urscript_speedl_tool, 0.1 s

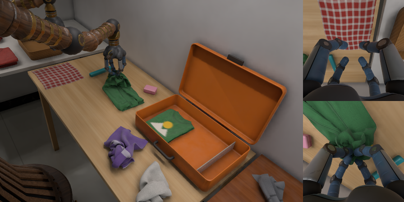R -154 762 1243, 8 99 -10, -59 13 80, 11, tips 0 -16 175, 14 0 173, -2 15 174, -11 -4 172. L -532 660 1352, 0 100 0, -99 0 11, 50, tips 0 35 179, 35 0 179, 0 -34 179, -34 0 179. Base. Camera 850, 5 61 79, 100 -8 0

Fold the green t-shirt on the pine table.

speedl(in_tool([0.006, 0.027, 0.078, -0.01, 0.00, 0.12]), a=5) # right
rq_move(255) # right
set_thumb([0.000, 0.000, 0.000]) # right
set_index([0.000, 0.000, 0.000]) # right
set_middle([0.000, 0.000, 0.000]) # right
set_ring([0.000, 0.000, 0.000]) # right
speedl(in_tool([0.000, 0.000, 0.000, 0.00, 0.00, 0.00]), a=5) # left
rq_move(190) # left
set_thumb([0.000, 0.000, 0.000]) # left
set_index([0.000, 0.000, 0.000]) # left
set_middle([0.000, 0.000, 0.000]) # left
set_ring([0.000, 0.000, 0.000]) # left
set_base([0.000, 0.000, 0.00])
